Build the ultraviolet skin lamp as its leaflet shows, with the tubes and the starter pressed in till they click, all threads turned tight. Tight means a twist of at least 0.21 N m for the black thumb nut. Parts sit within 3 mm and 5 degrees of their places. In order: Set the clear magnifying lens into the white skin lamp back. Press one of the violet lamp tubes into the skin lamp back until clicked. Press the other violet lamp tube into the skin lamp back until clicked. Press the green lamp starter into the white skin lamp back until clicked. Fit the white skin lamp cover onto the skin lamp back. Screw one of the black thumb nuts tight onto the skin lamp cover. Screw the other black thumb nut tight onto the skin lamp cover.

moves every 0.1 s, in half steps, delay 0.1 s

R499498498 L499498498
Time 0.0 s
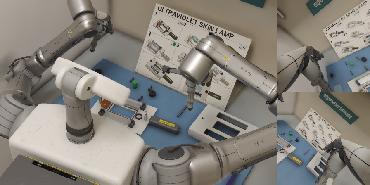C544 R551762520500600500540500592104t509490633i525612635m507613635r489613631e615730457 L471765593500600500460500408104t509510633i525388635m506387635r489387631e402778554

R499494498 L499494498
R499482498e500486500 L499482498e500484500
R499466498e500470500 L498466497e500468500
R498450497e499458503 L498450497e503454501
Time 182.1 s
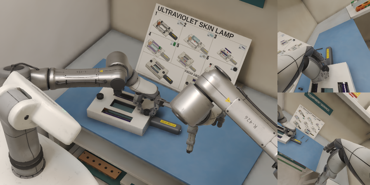C544 R546737456500600500560500580104t509490633i525612635m507613635r489613631e595706380 L514811547500600500400500502018t516466633i526433635m507431635r489453560e405756523

L497496497500524500500t500478492i498510496m499512495
L497498497500542500500t500478492
L499498499500550500500t501475490i498513495m499513494
L499498499500552500500t500478492i498511496m499512495
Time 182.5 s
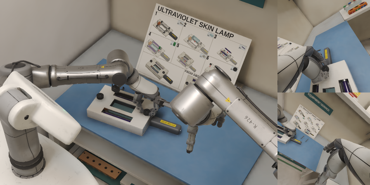C544 R546737456500600500560500580104t509490633i525612635m507613635r489613631e595706380 L514811547500600500401500517019t516466633i526432635m507431635r489453559e407753524

L499496499500552500500t501476491i498512496m500513494
L497496497500546500500t501472489i498514495m500515494r500500501
L499496496499528501500t502469487i498517494m500516493
Lt502468486
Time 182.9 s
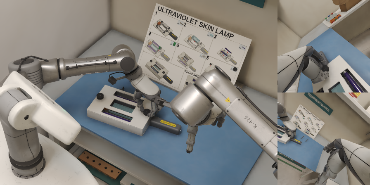C544 R546737456500600500560500580104t509490633i525612635m507613635r489613631e595706380 L514811547500600500414500550019t516466633i525432635m506432635r489453560e415750525

Lt502468486
Lt501468486
Lt501468486
L499496499500508500500t501469486
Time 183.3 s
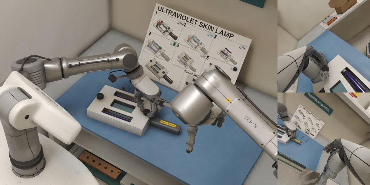C544 R546737456500600500560500580104t509490633i525612635m507613635r489613631e595706380 L514811547500600500416500554018t516466633i526432635m506432635r489453560e416750525

L499496499500522500500t501468486
L500496497500534500500t501469487
L499496496500538500500t501469487
L497496497500538500500t501469487
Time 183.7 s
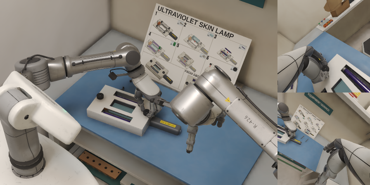C544 R546737456500600500560500580104t509490633i525612635m507613635r489613631e595706380 L514811547500600500424500564017t516466633i526431635m506433635r489453560e421749524

L497496497500538500500t501471488m500512494
L496496496500538500500t501471488
L494496497501538501500t501469487i496519493
L496496499501532501500t501469487
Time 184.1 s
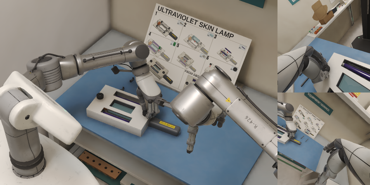C544 R546737456500600500560500580104t509490633i525612635m507613635r489613631e595705380 L514811546500600499444501583016t516465633i526430635m507435634r489453560e430747523

L497498497500490500500t501470487i497520493
Lt501470487i498521492
Lt501470487m499510495
Lt500470487i497520493
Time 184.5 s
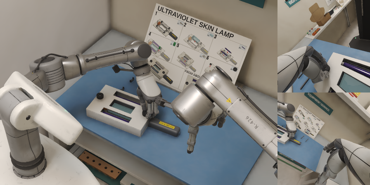C544 R546737456500600500560500580104t509490633i525612635m507613635r489613631e595706380 L514811546500600499445501584016t516465633i526430635m507435634r489453560e431747523

Lt500470487
Lt500481493i498512496m500506497
Lt500497499i500502499m500501499
Lt500501500i500499500m500499500
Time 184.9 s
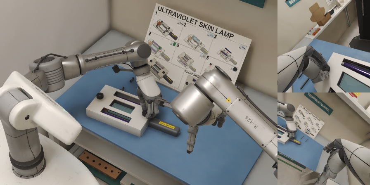C544 R546737456500600500560500580104t509490633i525612635m507613635r489613631e595706380 L514811546500600499446501584017t516465633i526430635m507435634r489453560e431747523

hold
Lm500499500
Lt500501500i500499500
Lt499503500i500496500m500496500
Lt499506500i500495500m500493500r500502504
Lm500493501r500503507
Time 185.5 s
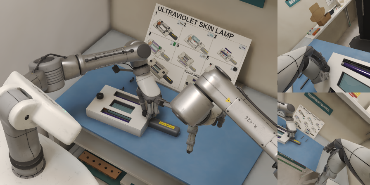C544 R546737456500600500560500580104t509490633i525612635m507613635r489613631e595706380 L514811546500600499446501584025t515469633i526425635m507431634r489453561e431747523

Lt499503501i500499500m500496501r500503507
L497496497500490500500i500502500r500501506
L494496494501464499500r500500504
L489496494503436500500
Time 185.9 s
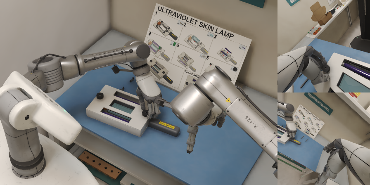C544 R546737456500600500560500580104t509490633i525612635m507613635r489613631e595706380 L514811546500600499441500581033t515474634i526424635m507425635r489457569e430747523

L486496494501410501500
L489496494500396500500
L493498493500390497500e414556480
L499498493501392496500e443574464
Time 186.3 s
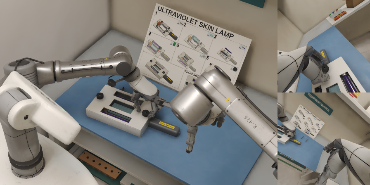C544 R546737456500600500560500580104t509490633i525612635m507613635r489613631e595706380 L512811546498600500404498528032t515473634i526425635m507425635r489456571e410752524

L501498496501406496500
L501496499501428496500
L499498499503460497500
hold
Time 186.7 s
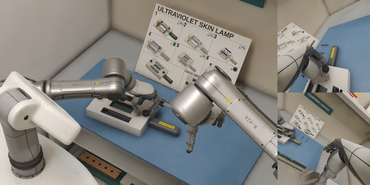C544 R546737456500600500560500580104t509490633i525612635m507613635r489613631e595706380 L512810545500600499405500469032t515473634i526425635m507425635r489456571e402765518

hold
L499498499500500500500
Lt500497500i500502500m500502500
L500498497500502500500t501494500i500505500m500505500
L500500494t501491500i500508500m500508500
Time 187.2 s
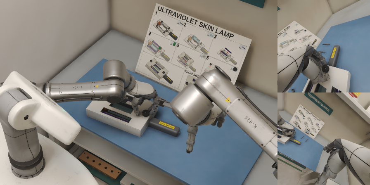C544 R546737456500600500560500580104t509490633i525612635m507613635r489613631e595706380 L512810545500600500406500467030t515472634i526426635m507426635r489456571e402766516

L499500496500502500500t501495500i500510500m500499500
L497500497500502500500t501496500i500499500m500499500
L497500497500504500500t501492498i499504499m500506498
L496500499500506500500t502479492i498511496m499514495r500500498
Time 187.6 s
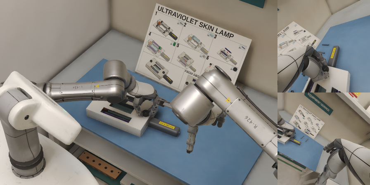C544 R546737456500600500560500580104t509490633i525612635m507613635r489613631e595706380 L512811545500600500405500469022t516466635i526430636m507427636r489456571e402766517

L497498500500520500500t502475490i498515495m499515494r500500497
L499498499500534500500t502475490m499516494r500500497
L499498499500540500500t503472488i497516494m500517493r500500497
L499496499500538500500t503469486i497517494m500517493r500500497
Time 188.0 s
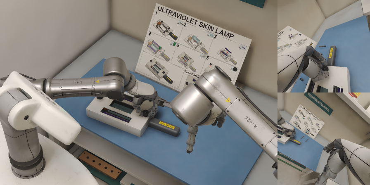C544 R546737456500600500560500580104t509490633i525612635m507613635r489613631e595706380 L512811545500600500401500485017t516464634i526432635m506429635r489456568e402763518

L497496500500524500500t503467485m500518493r500500497
Lt503467485i497518494r500499497
Lt503468485r500499497
Lt503468485i496518493m500518492r500499497
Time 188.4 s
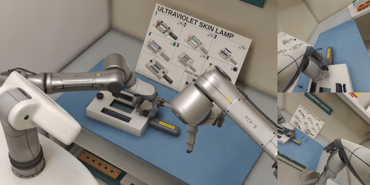C544 R546737456500600500560500580104t509490633i525612635m507613635r489613631e595706380 L512811545500600500400500498017t516464634i526432635m506429635r489456564e403759521

L499498499500506500500t503468485
L499498499500524500500t503468485r500499498
L499498499500540500500t503468485
L499496499500548500500t503468485r500498499
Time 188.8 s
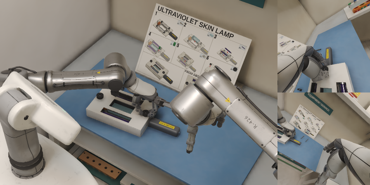C544 R546737456500600500560500580104t509490633i525612635m507613635r489613631e595706380 L512811545500600500400500508017t516464634i525432635m507429635r489455561e403758521

L500496500500544500500t503467485
L500496500500528500500t503467485
L499496499500512500500t502467485
Lt502467485
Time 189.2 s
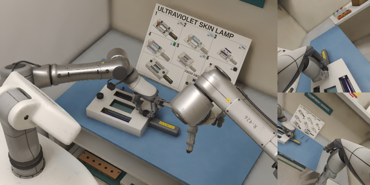C544 R546737456500600500560500580104t509490633i525612635m507613635r489613631e595706380 L512811545501600500405501531017t516464634i525432635m507430635r489453560e407754523

Lt502467485
L499496499500506500500t502467485
L499498499500520500500t502467485
L499498499500532500500t502467485
L500498500500538500500t502467485i498517494
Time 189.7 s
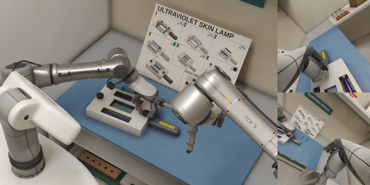C544 R546737456500600500560500580104t509490633i525612635m507613635r489613631e595706380 L512811545501600500407500536017t516464634i525432635m507429635r489453560e408754523

L501498501500536500500t502468486i498514495m499519492
L503496500500524500500t501468485
Lt501468485i498512495m500520491
Lt501469485
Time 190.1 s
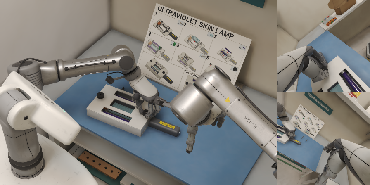C544 R546737456500600500560500580104t509490633i525612635m507613635r489613631e595706380 L512811545501600500416501555015t516463633i525436634m504429635r489453560e414752524

L500496497t501469486
L499498499500500500500t500469486
Lt500469486
Lt500469486
Lt499469486m502521491
